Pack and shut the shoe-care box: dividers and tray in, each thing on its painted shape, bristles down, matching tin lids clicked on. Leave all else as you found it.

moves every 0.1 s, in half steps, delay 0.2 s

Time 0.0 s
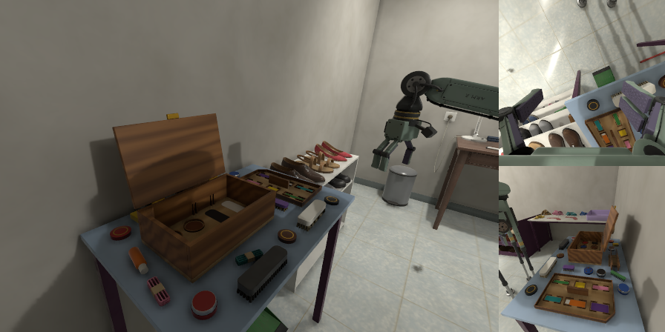C521 R615559421500600500410500456120e686519369

hold
R500494500
R500480500e500482500
R500464500e500464500
R500454500e500456500
R500452500e500456500
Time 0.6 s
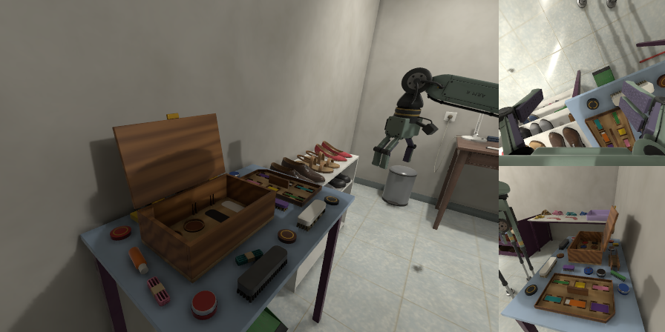C521 R615556421500600500410500456120e686517369

R500458500e500458500
R500468500e502462501
R500484500e503476500
hold
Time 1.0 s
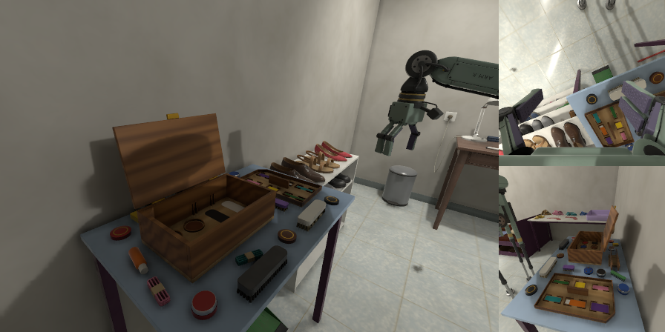C521 R615546421500600500410500456120e686506369

hold
hold
hold
R482512500500510500500
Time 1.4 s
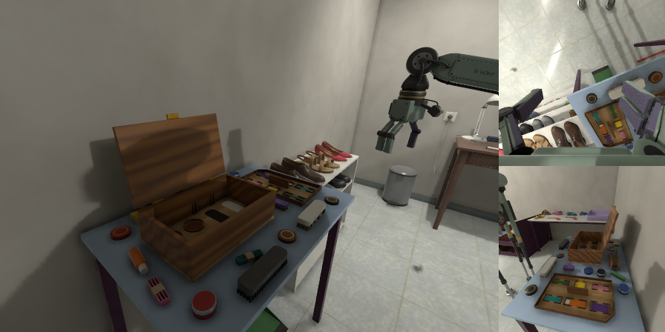C521 R615545421500600500410500456120e686505369

R459526502500522500488
R435540502500534500500e467510538
R419550502500544500465e457522553
R409558501500550500500e446516554
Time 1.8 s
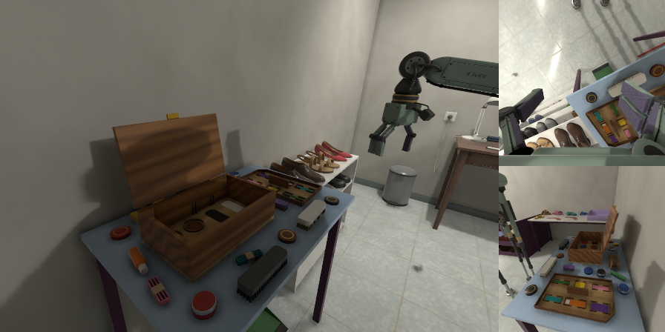C521 R609549421500600500406500467116e684504371

R402560501500554500461e438528560
R399562501502556501500e434532559
R401562502502554501500
R402562503502552501500
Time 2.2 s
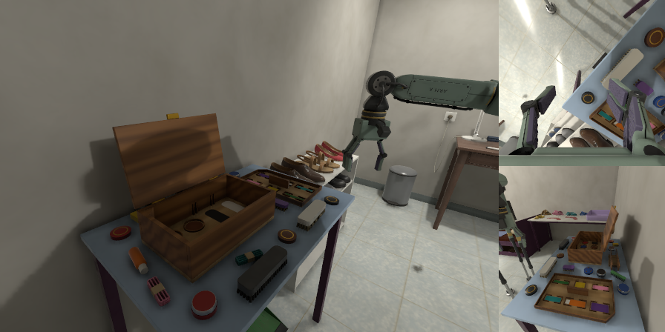C521 R588562421501600499400501505083e672509383

R405562503502552501500
R414560502500548503500
R431552501500538503500
R450542500502528501500
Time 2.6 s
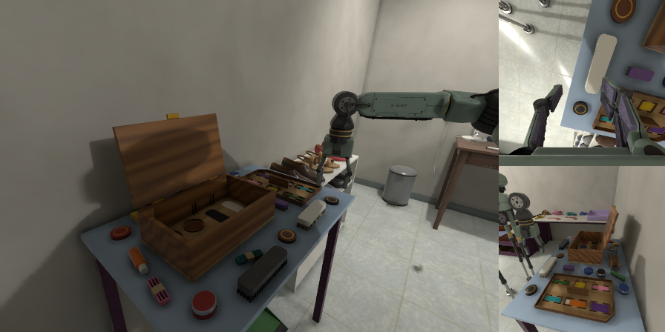C521 R567576422501600500410501544066e655512394

R467532501502518501500
R485516503502508501500
hold
hold
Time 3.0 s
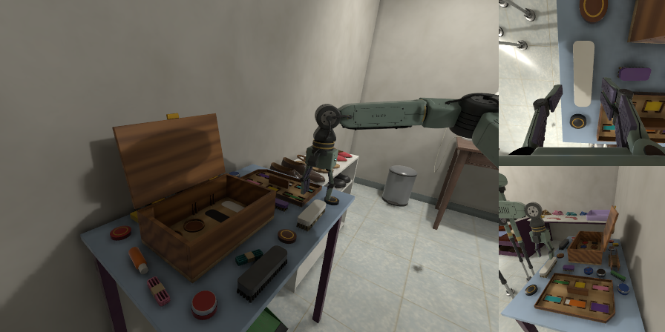C521 R557584422501600500420501560066e644516398

hold
R500522500
R498544499499500502500
R498556499
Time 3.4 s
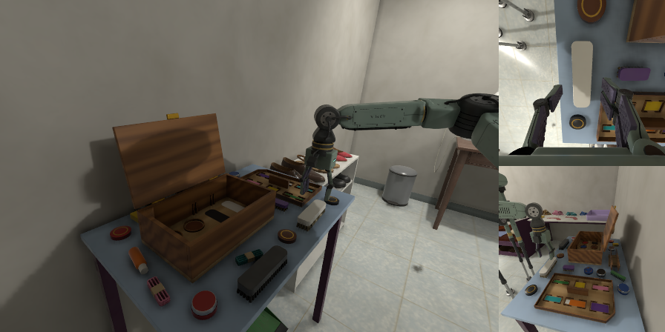C521 R558586422501600500420500560066e644516398

R500556500
R500548497502500501500
R500536497
R500520500
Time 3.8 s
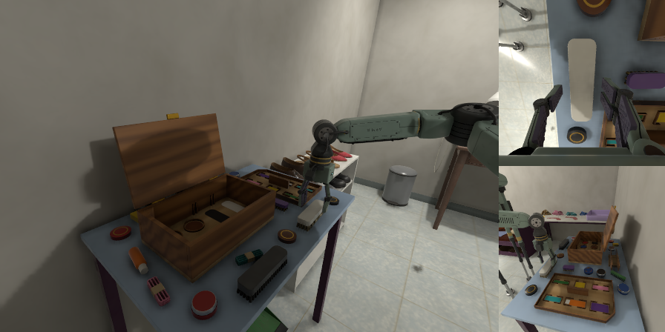C521 R557598422500600500420500560066e644522400

hold
R500500500
R500500500500500500468
R500500500
hold
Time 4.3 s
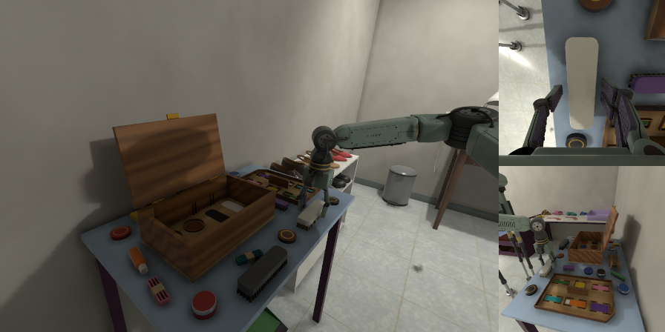C521 R557600422499600500420500560066e644523400

hold
hold
hold
hold
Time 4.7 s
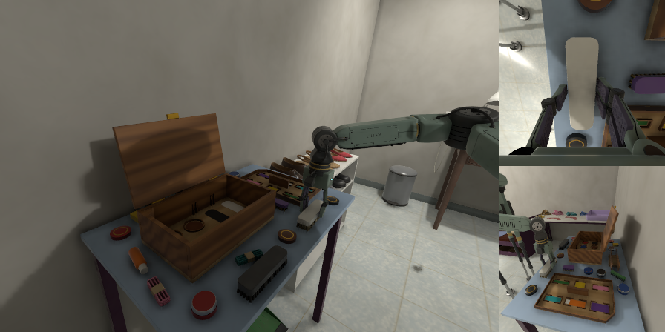C521 R557600422500600500420500560046e644523400

hold
hold
hold
R500480500
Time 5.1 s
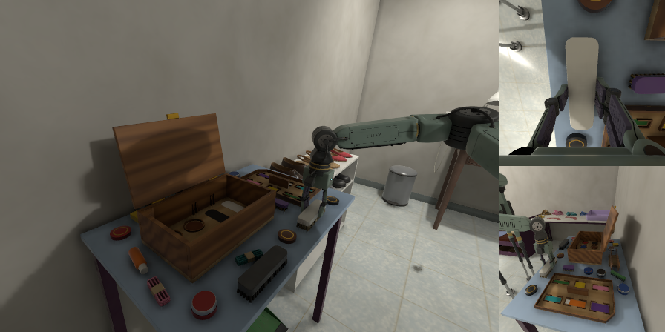C521 R557600422500600500420500560043e644523400

R500460497500498500500
R495446490498488499500
R487444478498474496500
R473428461497452492500
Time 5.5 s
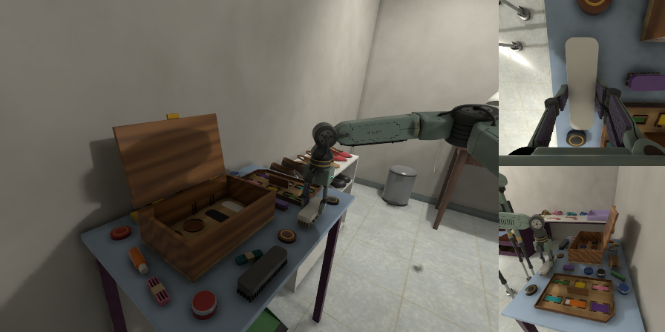C521 R557596422499600500420499559043e644521400

R466418447496434489500
R465418446496430489500
R466426450498436490500
R474446462499452492500
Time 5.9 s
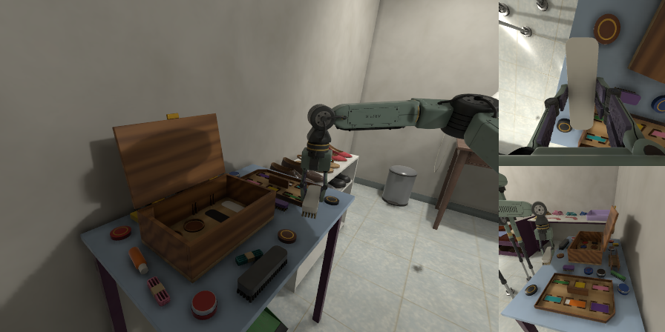C521 R551579412506600499403506523043e636513399

R481462473500466494500
R490482487500482497500
R498494496
R500500500
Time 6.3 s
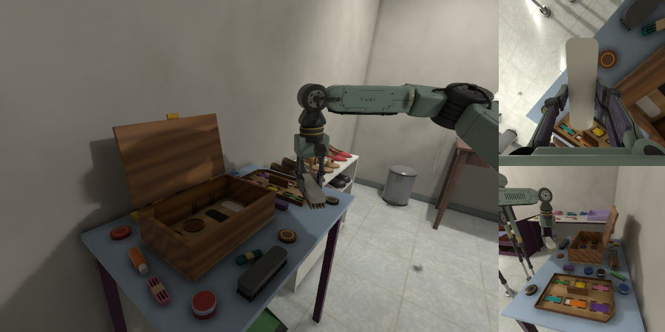C521 R546568405511599501401511492043e630510398

hold
hold
B505497505
B514491513
B524484523
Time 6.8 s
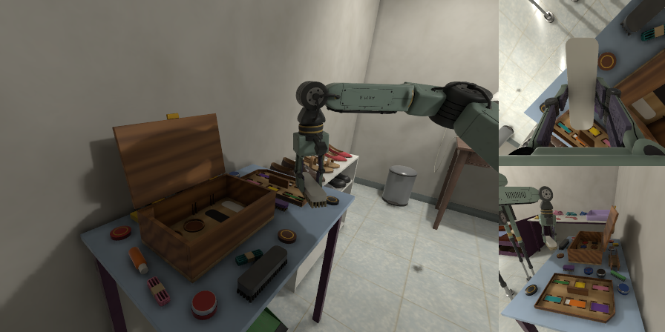C521 R546568405511599501401511489043e629509398

B533478531
B541473538
B547469544
B551467549
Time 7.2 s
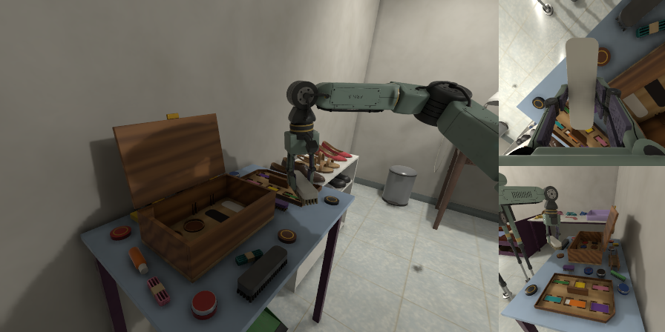C521 R537568410511599502402511482043e619509412

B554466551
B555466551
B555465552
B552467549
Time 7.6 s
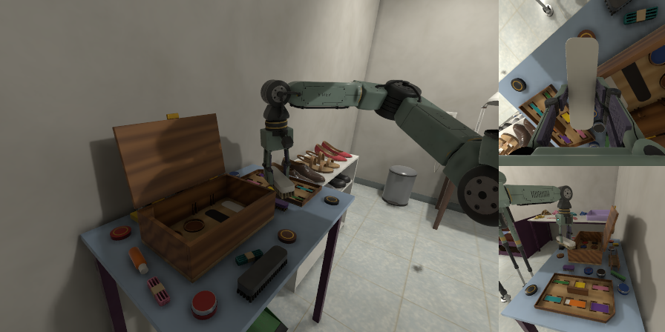C521 R519568418511599504406511467043e599509433

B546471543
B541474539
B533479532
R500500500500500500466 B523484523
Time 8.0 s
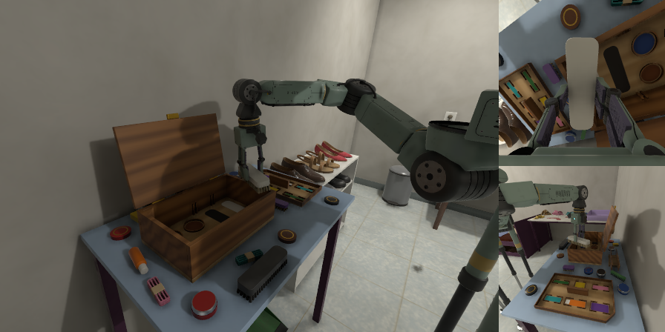C521 R500568424510599505412511454040e578509449

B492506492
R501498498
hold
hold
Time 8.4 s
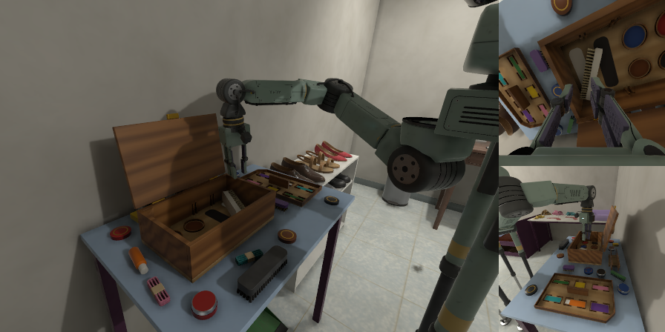C521 R496569427511599505413512452023e577510450

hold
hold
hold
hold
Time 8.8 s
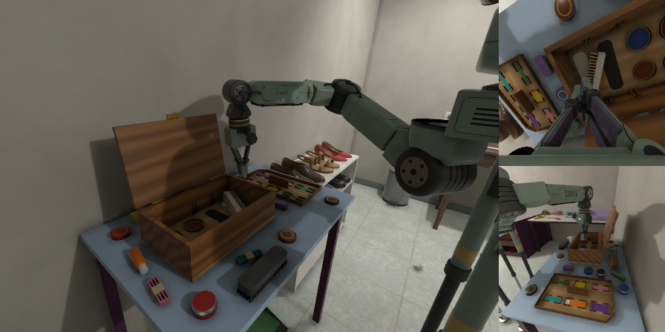C521 R497568425510599505413511452000e577510450

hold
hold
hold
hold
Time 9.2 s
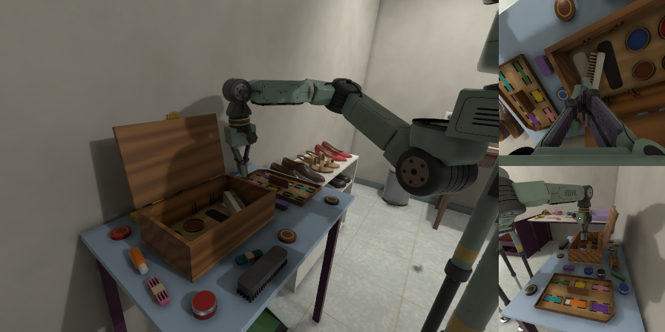C521 R497568425510599506413511452000e577509450

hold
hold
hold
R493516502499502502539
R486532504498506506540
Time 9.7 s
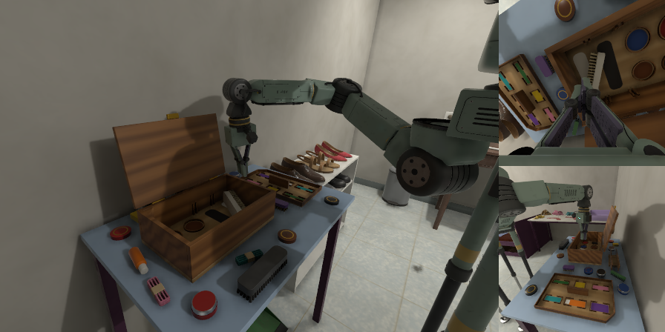C521 R497568425510599506413511452000e577509450

R483540504496508507540
R483540504496508507540
R482540506496506507540
R482540506496506507540
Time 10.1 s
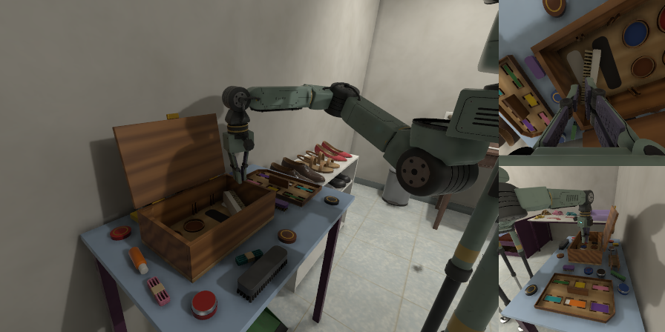C521 R494574425506600503410507456014e576513451

R485538505496506507533
R486534504496506507500
R493520502499504504500
hold
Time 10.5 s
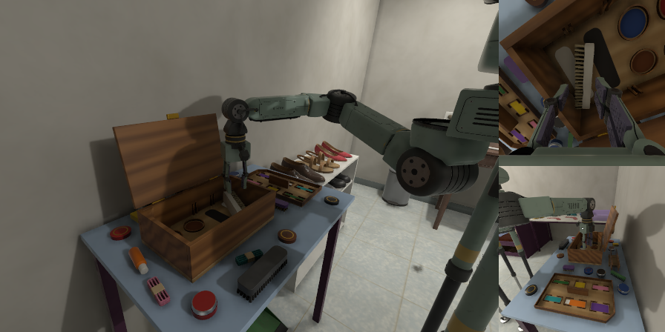C521 R490584426501600500408501461054e576520453

R500498500
hold
R500502500500500500495
R500516500
R498530499500500500494
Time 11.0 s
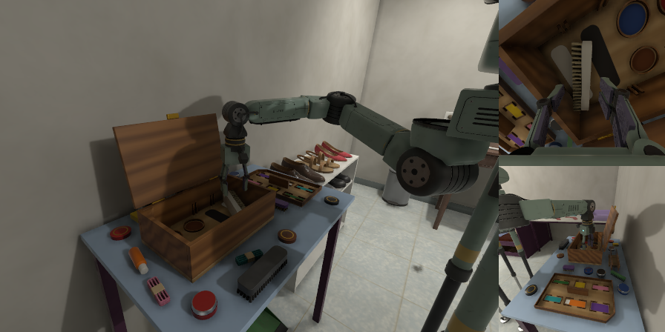C521 R490584427500600500408500461060e576520453

R498540499499502502500
R500544500
R500538500
R500528500
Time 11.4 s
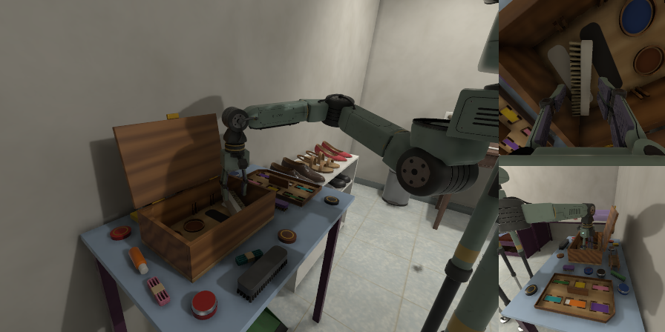C521 R490591426500600500407500462054e576524454

R500516500
hold
hold
R500498500500500500474
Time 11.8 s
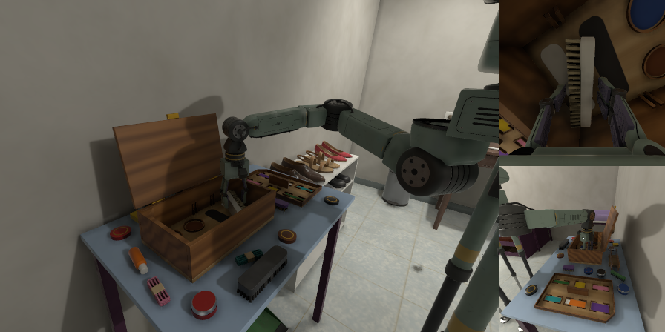C521 R490596427500600500407499462054e576526455

hold
hold
hold
hold
hold
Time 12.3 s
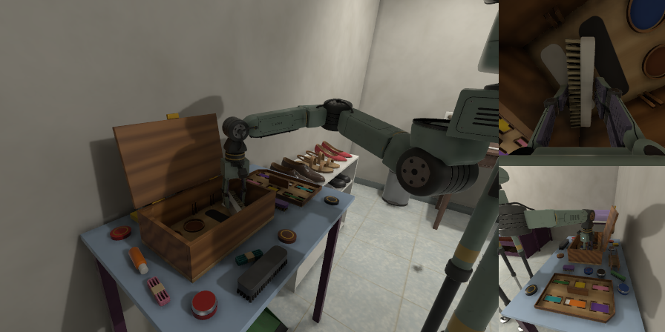C521 R490596427500600499407499462041e576526455

hold
hold
hold
hold
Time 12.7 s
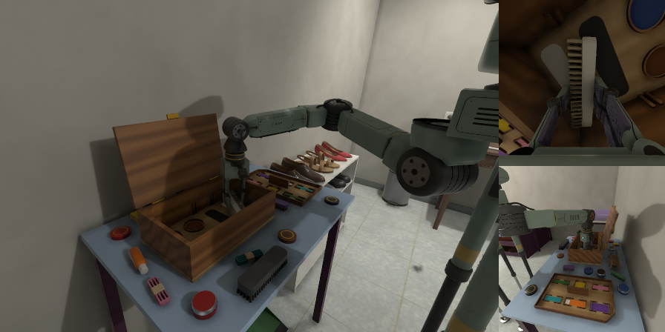C521 R490596427500600499407499462037e576526455

R496494489500488503500
R492488475498476506500
R492486469495468509500
R490488468492464512500
R485490469489466516500
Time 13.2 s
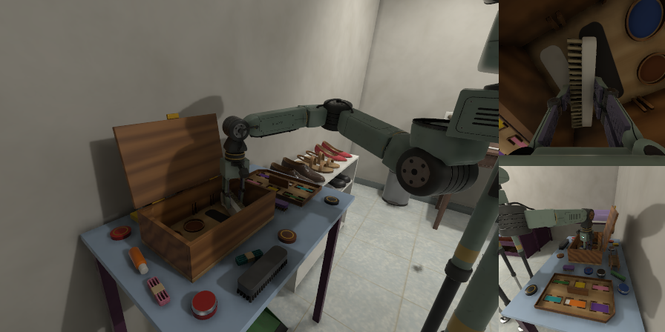C521 R489595423497600498413496451037e576526455

R479494469483470520500
R478496468479472521500
R478498468479474521500
R480498475476482522500
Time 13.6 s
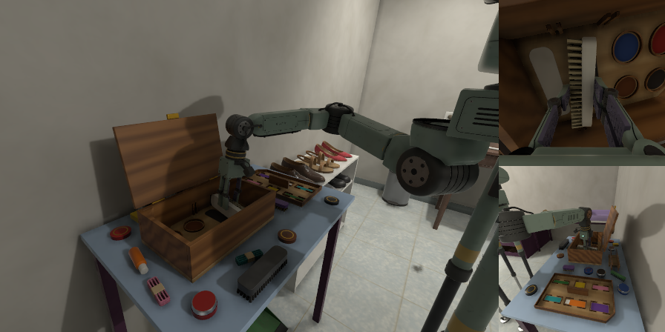C521 R485593416486598486429480432037e579533457

R483502480473488522500
R483502486475494520500
R485502484476496519500
R484506481477496520500
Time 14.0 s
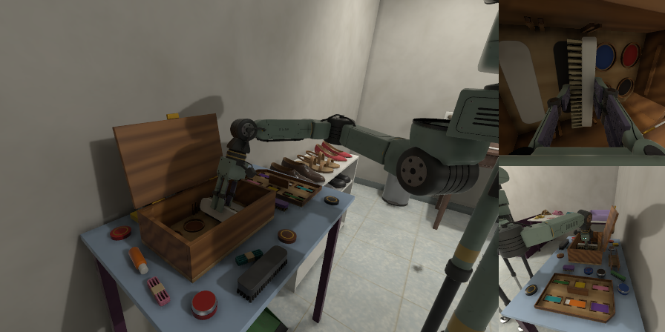C521 R481593411473590466443457430037e584545459

R484510481480498517500
R489514485483500514500
R494514492487500510500
R497510497
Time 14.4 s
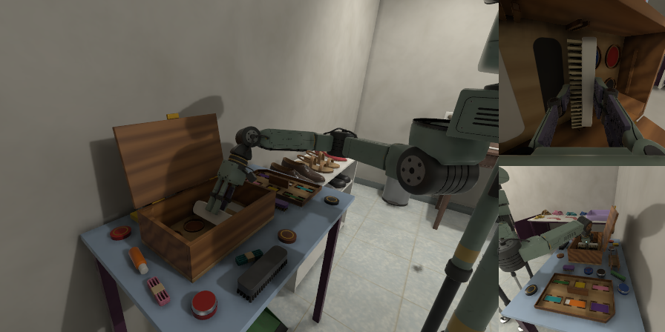C521 R478595407463579452451439437037e588557458

hold
hold
hold
R500502497500500500510
R500502497500500500507
